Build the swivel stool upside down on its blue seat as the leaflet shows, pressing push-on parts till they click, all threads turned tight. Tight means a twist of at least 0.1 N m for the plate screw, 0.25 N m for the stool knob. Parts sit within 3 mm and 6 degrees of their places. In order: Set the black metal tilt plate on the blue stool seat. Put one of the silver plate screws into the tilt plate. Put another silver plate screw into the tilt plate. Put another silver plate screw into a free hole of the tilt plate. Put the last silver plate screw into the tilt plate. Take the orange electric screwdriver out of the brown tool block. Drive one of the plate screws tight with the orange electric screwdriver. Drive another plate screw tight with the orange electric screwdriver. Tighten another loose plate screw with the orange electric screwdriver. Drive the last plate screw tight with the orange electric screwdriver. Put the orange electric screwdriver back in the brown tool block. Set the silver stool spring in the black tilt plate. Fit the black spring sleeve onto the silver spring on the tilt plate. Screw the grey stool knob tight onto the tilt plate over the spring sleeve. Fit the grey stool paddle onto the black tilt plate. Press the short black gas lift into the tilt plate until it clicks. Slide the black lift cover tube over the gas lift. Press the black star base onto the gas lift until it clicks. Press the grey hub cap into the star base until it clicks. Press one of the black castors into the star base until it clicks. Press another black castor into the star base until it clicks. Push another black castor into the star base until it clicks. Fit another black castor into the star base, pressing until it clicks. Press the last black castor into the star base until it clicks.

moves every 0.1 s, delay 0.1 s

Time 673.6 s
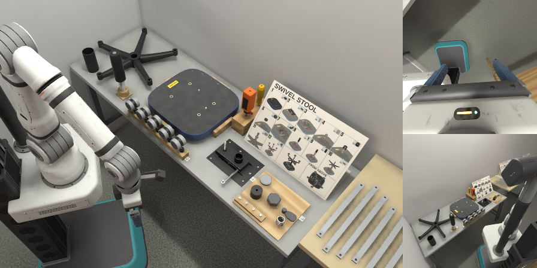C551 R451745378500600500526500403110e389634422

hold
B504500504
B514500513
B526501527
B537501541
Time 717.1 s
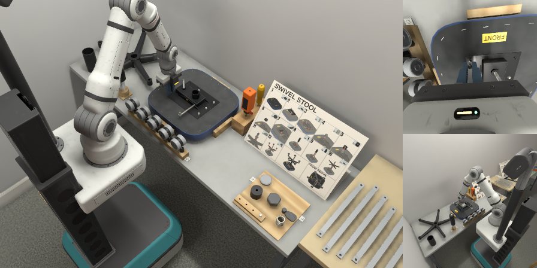C551 R465797549500600500570500571009e442658509

R500505501
R500506500
R500506500
R500506500
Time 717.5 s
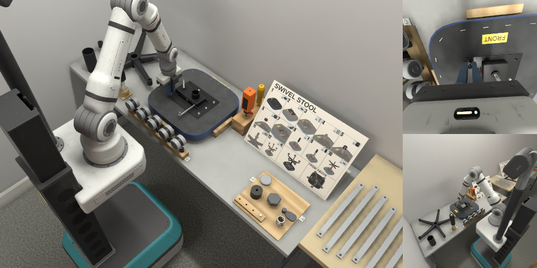C551 R465799550500600500570500571009e443660511

R500505500
R500506500
R500506500
R500506500
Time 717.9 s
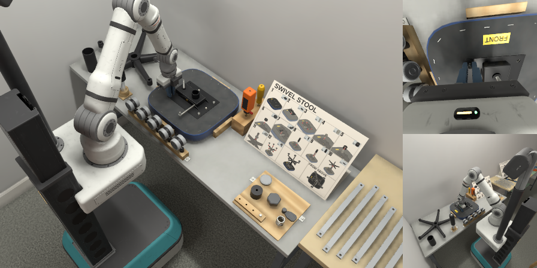C551 R465802550500600500570500571009e444661512

R500505499
R500500500
hold
hold
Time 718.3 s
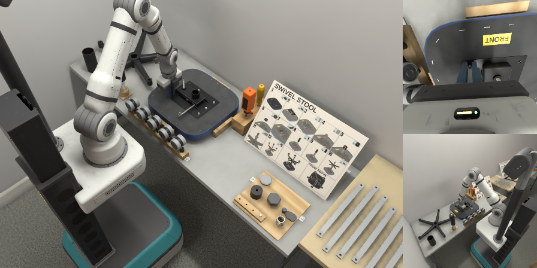C551 R465803550500600500570500571009e444662513

hold
hold
hold
R500500499500500500512
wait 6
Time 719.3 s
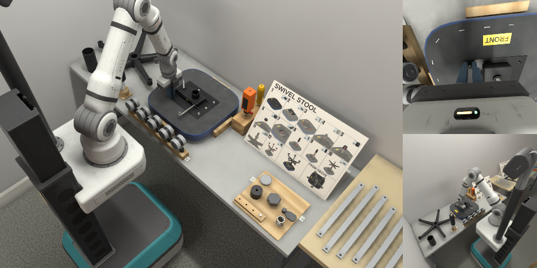C551 R465803550500600500570500571009e444662513

hold
hold
hold
R499492500
R500483499
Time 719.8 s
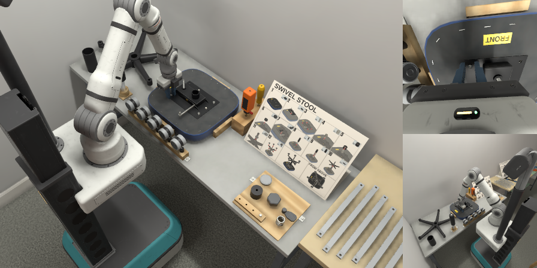C551 R465802550500600500570500571021e444661512

R506473491
R514470480500500500503
R524472465
R531478453
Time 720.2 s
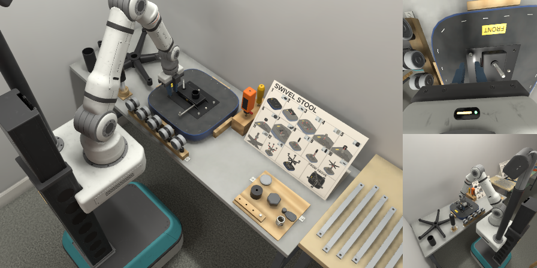C551 R468792544500600500570500571024e443656506

R536486445
R537491443
R538495443
R538497442
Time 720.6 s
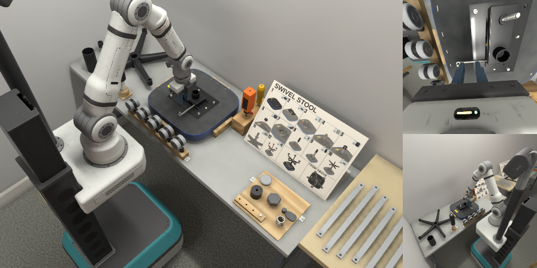C551 R483787523500600501570499571024e448649491

R538499442
R537500442
R537501441
R537502441
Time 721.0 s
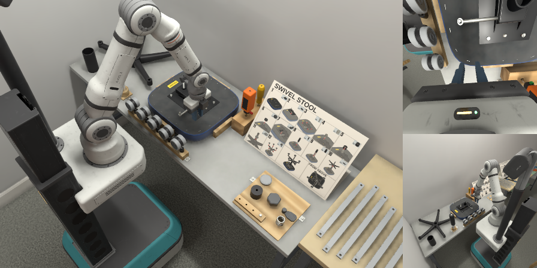C551 R498786499500600501570500571024e456648478

R537504441
R536504441
R535505440
R536505440500500500500
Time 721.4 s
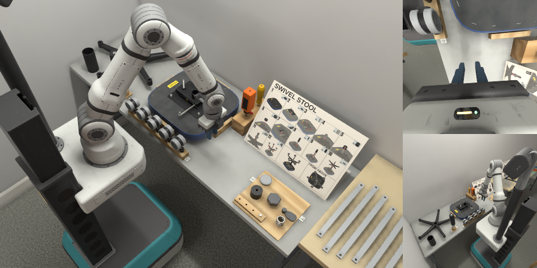C551 R512787476500600501570499571024e464650466

R536506440
R536506440
R536506441
R536506441
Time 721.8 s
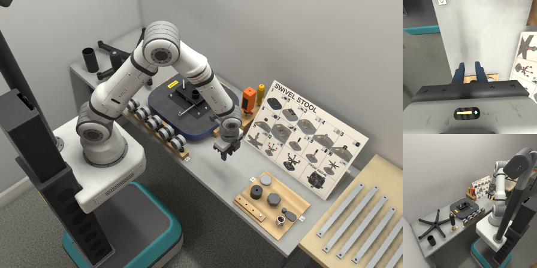C551 R526789451500600501570499571024e473654453

R536506440
R536507440
R536509441
R535512442
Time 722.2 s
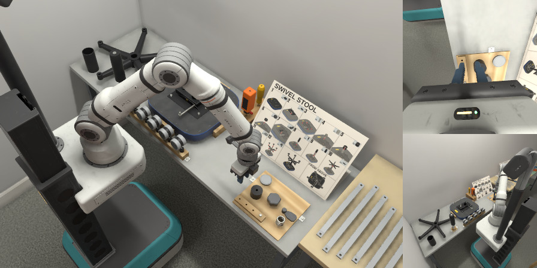C551 R541792428500600501570499571024e480662440

R532517446
R529521452
R521523466
R513522480
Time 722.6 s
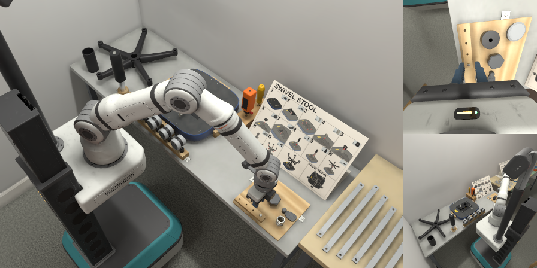C551 R553798407500600501570500571024e489674428

R505517492
R502512497
R501506499
hold
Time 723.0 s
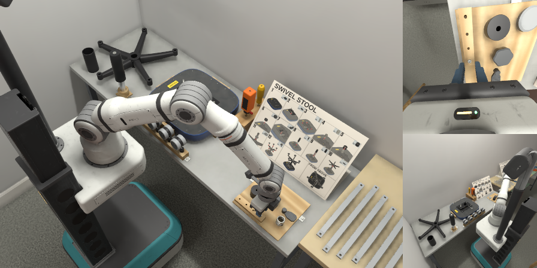C551 R555805403500600500570500571024e492681424

hold
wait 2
R499508500
R499515500
R499519500
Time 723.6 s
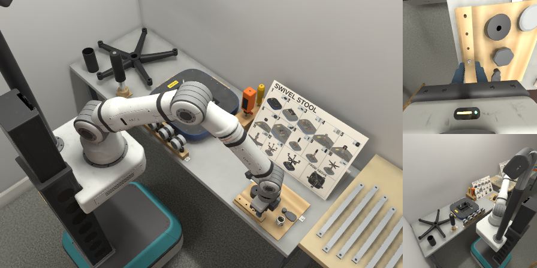C551 R555806403500600500570500571024e493682424

R500515500
R499509500
hold
hold
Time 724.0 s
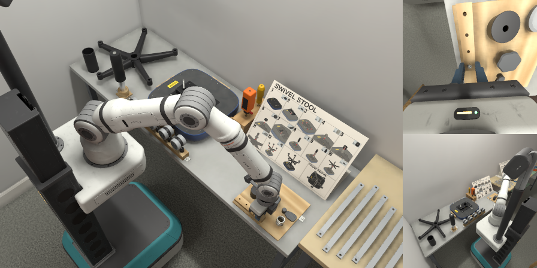C551 R555812403500600500570500571024e495686423

R500500500500500500475
hold
hold
hold
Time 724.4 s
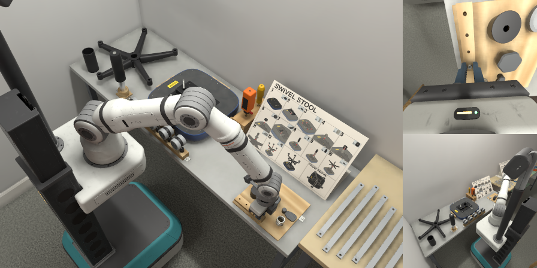C551 R555812403500600500570500571011e495686423

hold
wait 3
R500488500
R499476502
R495464511
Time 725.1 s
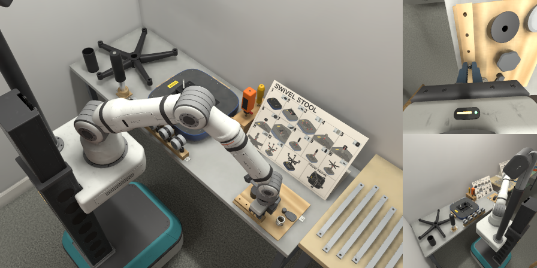C551 R555809403500600500570500571009e495685423

R489462522
R482463537
R475469549
R472475557
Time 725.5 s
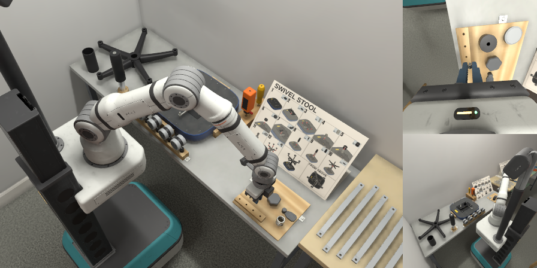C551 R548794417501600500570499571009e485669433

R471479559
R471481559
R470483560500500501500
R470484560
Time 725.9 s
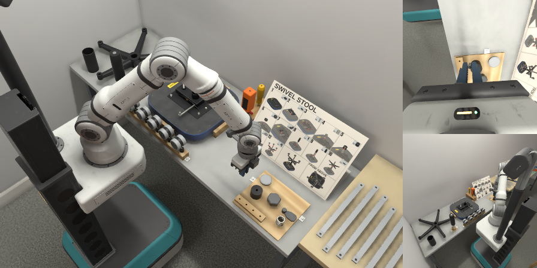C551 R536786441500600500570500571009e476657446

R471484561
R472483560
R474482561
R476484562
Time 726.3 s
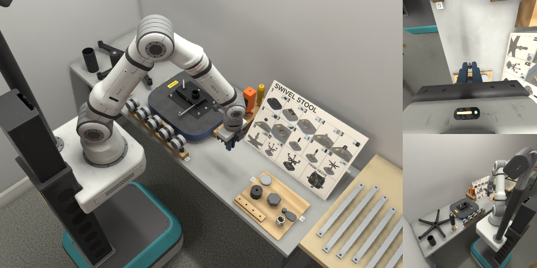C551 R526780462500600499570500571009e469651455

R477486563
R477491564
R477495565
R477499565
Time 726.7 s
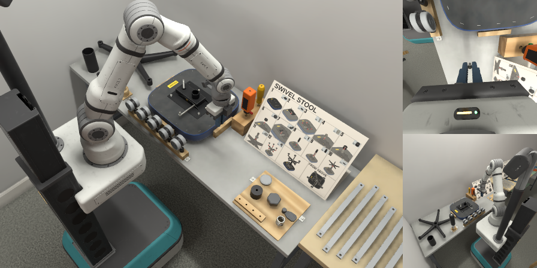C551 R517775487500600499570500571009e460647467

R477501565
R477503565
R477505565
R477506565
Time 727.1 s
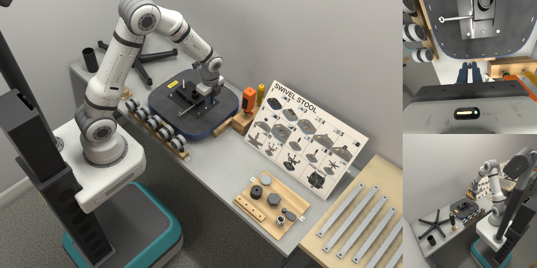C551 R506776517500600500570500571009e455649482

R477507565
R477510565
R477512565
R477515564
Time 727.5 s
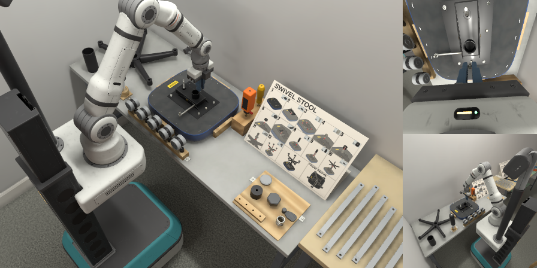C551 R498779539500600500570500571009e453652492

R477518562
R479524558
R481528551
R487528536
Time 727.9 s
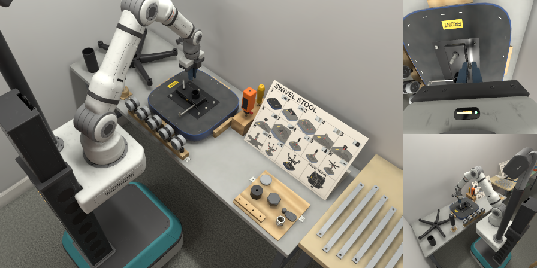C551 R489787563500600500570501571009e451661508

R493525521
R497519509
R499513504500500499500
R500507501
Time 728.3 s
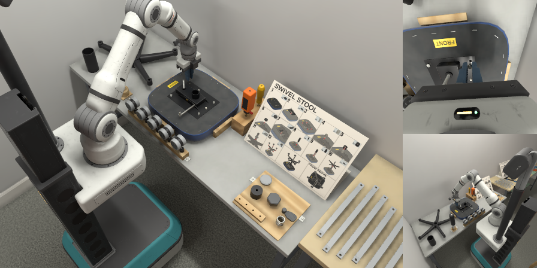C551 R486796571499600500570500571009e452670517

hold
R500500500
hold
hold
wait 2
